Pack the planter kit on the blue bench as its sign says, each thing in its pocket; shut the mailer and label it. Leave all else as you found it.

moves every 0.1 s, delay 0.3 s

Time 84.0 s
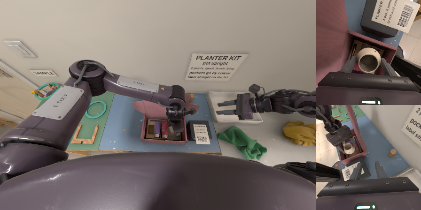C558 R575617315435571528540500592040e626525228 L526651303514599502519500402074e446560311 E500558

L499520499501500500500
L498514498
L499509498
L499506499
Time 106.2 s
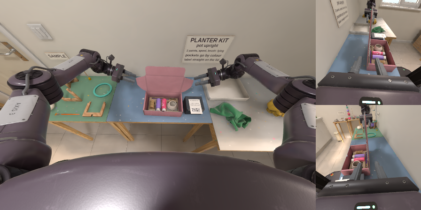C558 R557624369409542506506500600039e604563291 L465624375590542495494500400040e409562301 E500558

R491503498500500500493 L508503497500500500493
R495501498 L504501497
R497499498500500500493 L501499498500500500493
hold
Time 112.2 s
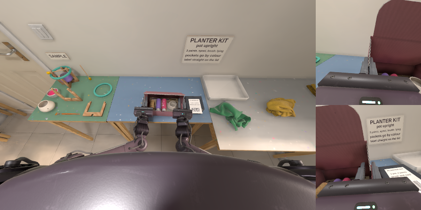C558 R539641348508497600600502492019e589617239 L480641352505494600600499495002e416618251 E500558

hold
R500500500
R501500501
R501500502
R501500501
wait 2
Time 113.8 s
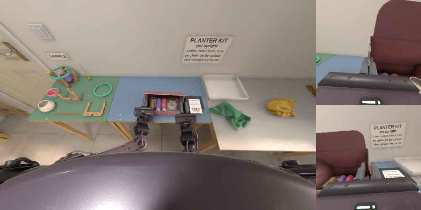C558 R539633337497493600600495503019e601610235 L480641352505494600600499495002e416618251 E500558

R481461499499469490507
R475468503495470490500
R472475508492473489507
R470483512491478488500
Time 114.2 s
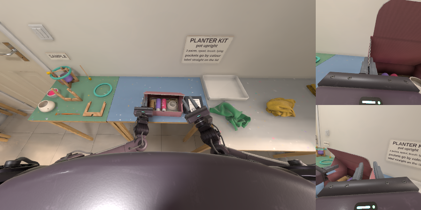C558 R538617333460489591590478537030e623582239 L479641352505494600600499495002e416618251 E500558

R469489515490482487507
R469494516490486485500
R469497517491488483500
R469500518492490481500
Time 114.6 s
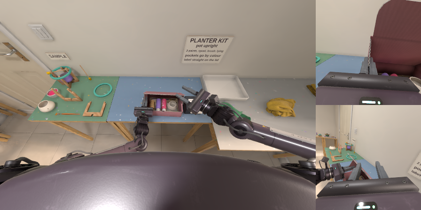C558 R525603335423508564559470575043e629566244 L479641352505494600600499495002e416618251 E500558

R468503518494491478500
R466506517496492474500
R466508514497492471500e455495572
R473513504500493474500
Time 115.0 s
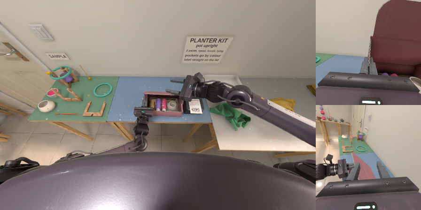C558 R512602343419536546536470588050e623574259 L479641352505494600600499495002e416618251 E500558

R481517494502495479500
R491518487501498488500
R497516484
R500518485
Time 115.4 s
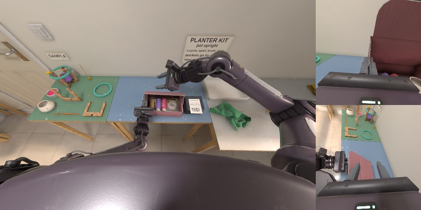C558 R498606349434566535512463592050e606574286 L480641352505494600600498495002e416618250 E500558

R500521487
R500524492
R500526496
R500522496
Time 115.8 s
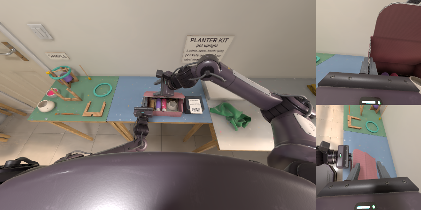C558 R495613343441572535507461592050e603576288 L480642352505495600600499495002e416618250 E500558

R500517494
R500513495
R501510497
R501506499
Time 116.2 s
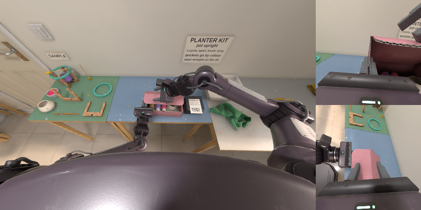C558 R495622341441573535507462592050e604580285 L480642352505495600600499494002e416618250 E500558

hold
hold
L500498500499500500512
hold
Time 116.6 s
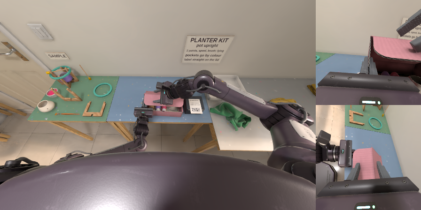C558 R495625340441572535507461592050e604581284 L480642351506496600600499494002e416618250 E500558

hold
hold
hold
hold
hold
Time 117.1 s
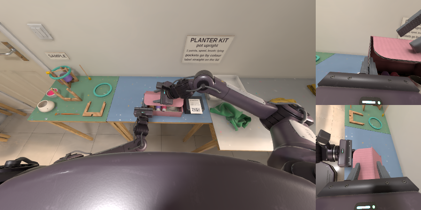C558 R495625340441572535507461592050e604581284 L480642351506496600600499494003e415618250 E500558

hold
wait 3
L500501501
hold
hold
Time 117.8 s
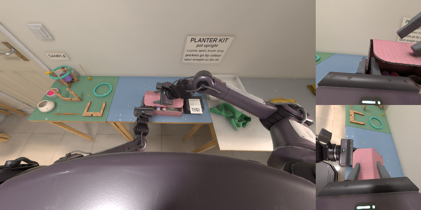C558 R495625340441573534506462592050e604581284 L480642352506497600600499494014e415618250 E500558

hold
L499499491
L499500482
L499501475
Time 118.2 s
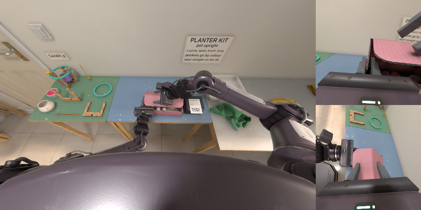C558 R495625340441573534506462592050e604581284 L480643352506497600600499494014e416618250 E500558

L498499473502502501500
L498493476506513506500e469484499
L498487482510525510500
L496488488511532512500
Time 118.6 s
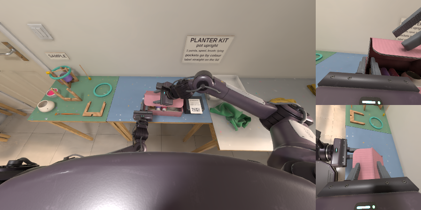C558 R495625340441573534506462592050e604581284 L479643346506497600600498494014e414618247 E500558

L495490491510535513497
L494492494509537513500
L491496498506537513500
R501501500501500500500 L488500505503536514500
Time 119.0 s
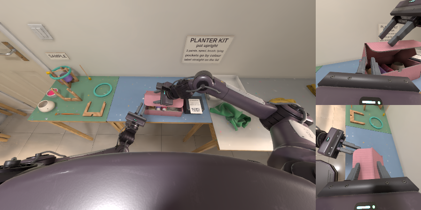C558 R495626340441573534506462592050e604581284 L478638337544487589589517458014e396606249 E500558

L485503512499534515500
L484505522495530516500
R501500501 L485507531493525517496
L491508539491519519500e515479549
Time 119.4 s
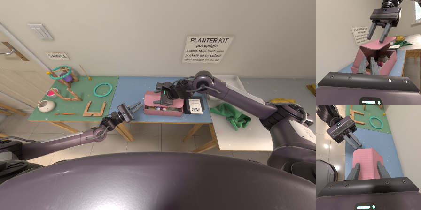C558 R495626340441573534506462592050e604581284 L474637337585495552550536421011e382587256 E500558

L496508546490513521500e524478555
R501500500 L503508550491508522500e533480556
L510509551492504523500e542480555
L517508550494501523500
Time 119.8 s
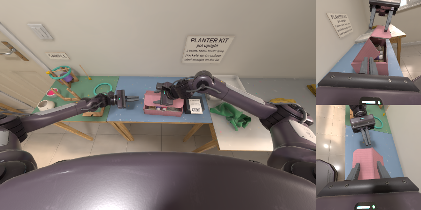C558 R496626340441573534506462592050e604581284 L469641349596519522514534407005e384577272 E500558

L522508548496500523500
L528511541498499523500
L532513533500498521500
L526518513501498514500
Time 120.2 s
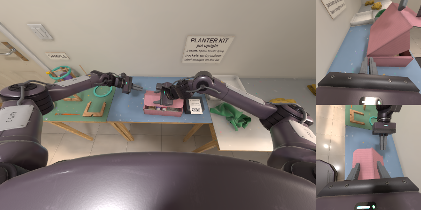C558 R495626340441573534506462592050e604581284 L473645372585551510497524403005e401568295 E500558

L517520495501499506500
L508519487
R500501500 L505514488501500500500
R500504502500501500500 L503511490
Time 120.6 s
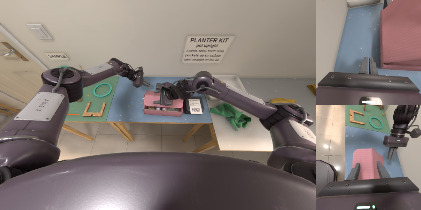C558 R495626339441573534506462592050e603581283 L485652385566574510492520402005e423565307 E500558

R500509506 L503508493
R501514509500501500500 L502505495
R501516512 L502505494
R501518512501501500500 L502504494499500500503
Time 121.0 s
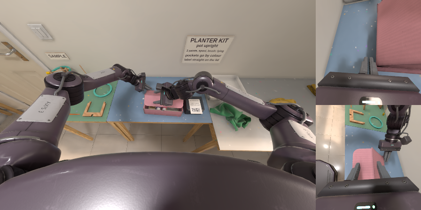C558 R495627340441573535507462592051e604581284 L487658382566575511492521403004e424568306 E500558

R501518510
R500517506
R500515501 L501503495
R500511500
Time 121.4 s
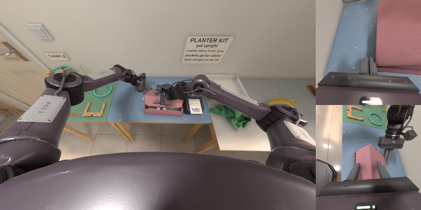C558 R495633344441573534507462592051e602584283 L487659382566575511492522403004e423569306 E500558

R500507500
hold
hold
hold
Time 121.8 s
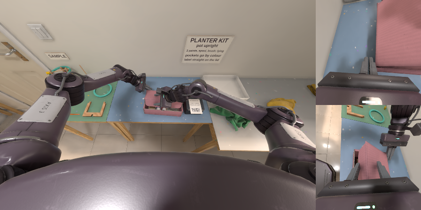C558 R495639344441573535507462592051e602586283 L488659382566575511492521403003e424569306 E500558

R501504502
R501507502501502500500
R501511500
R501513498499502500503
R501513497495502501500
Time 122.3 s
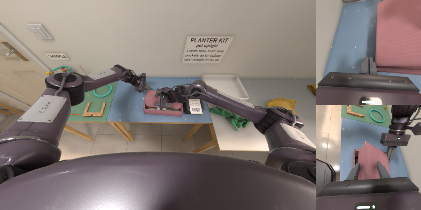C558 R495640344441573535507462592051e602586282 L488659382566575511492521403003e424569306 E500558

R501513496492501501509
R501511495490501501500
R501509494488501501511
R501508494487500501500e492497510
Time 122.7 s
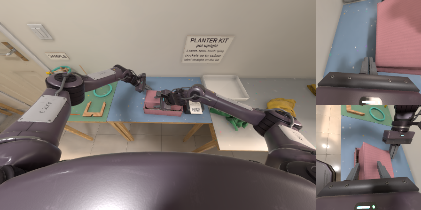C558 R495643343442573536509462592051e602588281 L488659382566575511492521403003e424569306 E500558

R500507495487500501500
R500506497488501501500
R501506498488500501500
R501506499489500501500
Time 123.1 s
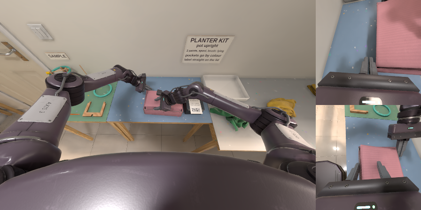C558 R495648340440577523509479597059e599588283 L488659381566575511492521403003e424569306 E500558

R501506499492500501500
R501505500495500500500
R501504500
R501503499499501500500
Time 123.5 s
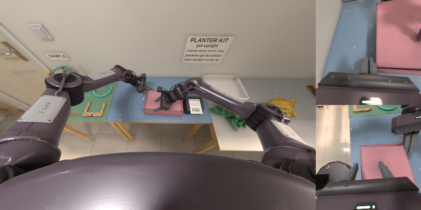C558 R495650339439579509510496599062e596588286 L488659381566575511492521403003e424569306 E500558

hold
hold
R501494499 L500493500
R502487499501501500500 L499485502
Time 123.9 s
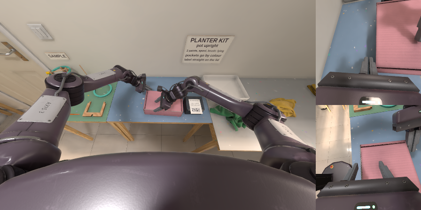C558 R495652340439579506510500600062e594588287 L488659381566575511492521403003e423569306 E500558

R508480499506502503500 L496475501
R517479498511504504500 L492469496500501499500
R530485494518506505500 L482468487498501499500
R539491490524509504486 L473470480497501498509
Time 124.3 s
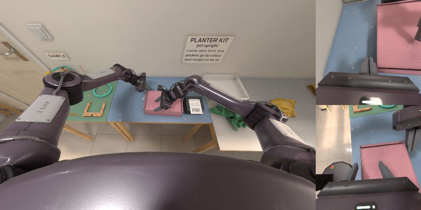C558 R496649339439579506510500599062e595587287 L488657381566575510492521402004e423567305 E500558

R545496486525510500500 L468471477497501499500e468478486
R547498484524510495472 L466472476497500501540
R549501482521510490500 L467473477498499502540
R551503482518510485466 L468474478499498502540
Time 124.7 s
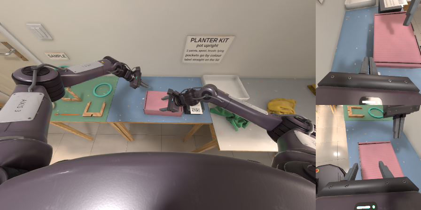C558 R508643337436570532520475595062e612585270 L480644377567574508491519402004e410559302 E500558

R553505482515510480500 L469475480501499501540
R554506482512510477500 L472477482503500500540
R553506484509510476500 L477482484503501500540
R549506487506509476500 L483486488502501499540
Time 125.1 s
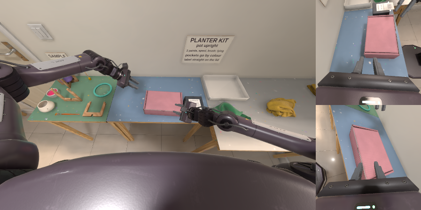C558 R530643330453563562526443578027e625574250 L465632367565576507493516402035e395549293 E500558

R541506492504507479500 L489491492501501499532
R531505496502505484500 L493495496
R520505499501503489500 L497498498
R511503500500502494500
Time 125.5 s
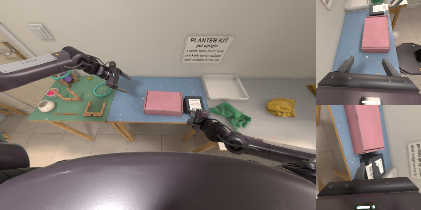C558 R553645323486565575513426566022e629568243 L455623361565575510493520402092e385546284 E500558

R505501500
hold
L500499498501500500500
hold
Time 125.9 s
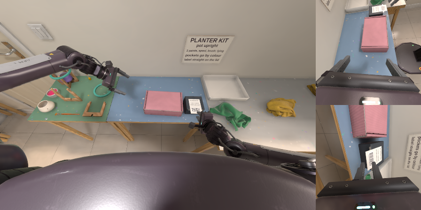C558 R563647322502565576503424565022e628569242 L453622360566575510492520402110e384545282 E500558

hold
hold
hold
R499503503501499499500 L500500499
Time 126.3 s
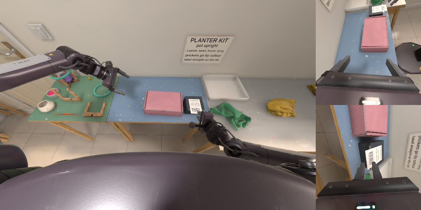C558 R563647323502565576503424565022e628569242 L453622360566575511492521403110e384545282 E500558

R499507507
R500508509
R500508510e497506508
R500509509
R500507508
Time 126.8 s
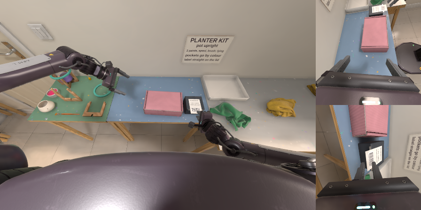C558 R563649324502564577501423564022e628571242 L453622360566575511492521403110e384545282 E500558

R500503506
R500499505
R500495503
R500492501
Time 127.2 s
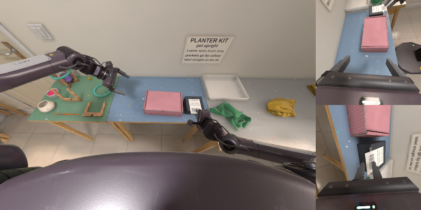C558 R563653329502564577501423564022e626574245 L453622360566575511492521403110e384545282 E500558

R500491500
R500493500
R500495500501499500500
R500497499
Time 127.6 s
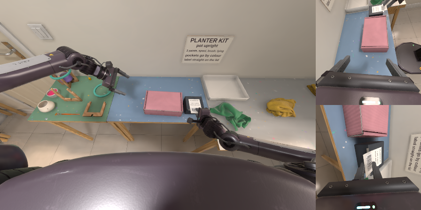C558 R563651331502564577501423564022e627573245 L453622360566575511492521403110e384545282 E500558

R500499499500500500500
R500499499
hold
R499499499500500500479
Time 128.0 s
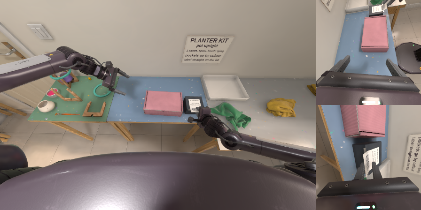C558 R563649331502564577501423564022e627571245 L453622360566575511492521403110e384545282 E500558

hold
R500500499
hold
hold
